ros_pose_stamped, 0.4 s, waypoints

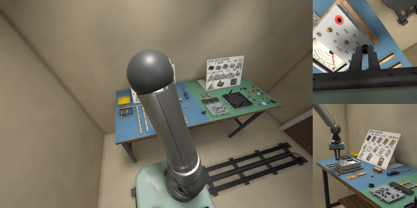R 408 -3 95, 0 0 -100, -82 58 0, 11. Base. Head -14 48. Camera 8 131 728, 64 -16 -75, -24 -97 0
pose: {position: {x: 0.4076, y: -0.0030, z: 0.0948}, orientation: {x: -0.459, y: 0.888, z: 0.000, w: 0.001}}
gripper: {position: 0.0114}
base: {forward: 0.0000, left: 0.0000, turn_left: 0.000}
head: {pan: -0.245, tilt: 0.845}

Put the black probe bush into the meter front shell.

pose: {position: {x: 0.4070, y: -0.0018, z: 0.0870}, orientation: {x: -0.458, y: 0.889, z: 0.002, w: 0.001}}
gripper: {position: 0.0000}
base: {forward: 0.0000, left: -0.0002, turn_left: 0.000}
